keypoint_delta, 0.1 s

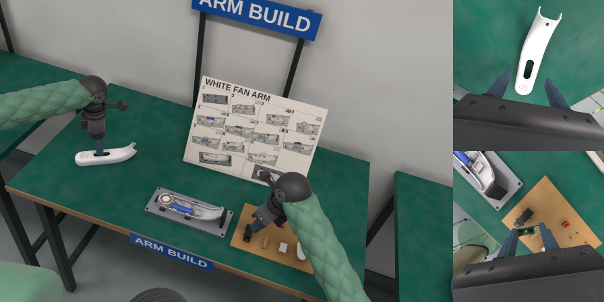R 213 881 631, -17 97 20, 75 -1 66, 44. L -301 890 903, 0 100 0, 26 0 -97, 70. Base. Camera 964, 9 69 72, 99 -13 0

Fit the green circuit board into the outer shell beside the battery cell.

R460482513510500520506500493 L500500500 B500500500
